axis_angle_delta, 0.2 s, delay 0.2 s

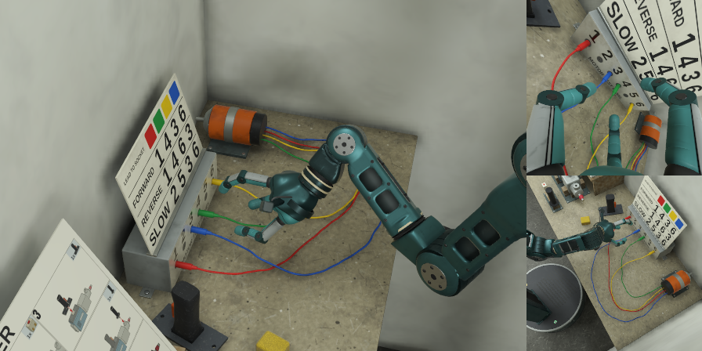R 510 -259 948, 77 -28 -57, -2 -91 41, 72, tips 0 -39 152, 46 26 153, -35 20 153. Camera 490 831 2063, -1 -73 -69, -100 1 1

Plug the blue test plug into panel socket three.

position: -4.6 1.2 2.4; rotation: -0.36 -0.93 0.08 4.7; gripper: 6.3; thumb: 0.0 0.0 -0.1; index: -1.1 -0.7 -0.1; middle: 0.1 -0.1 0.0
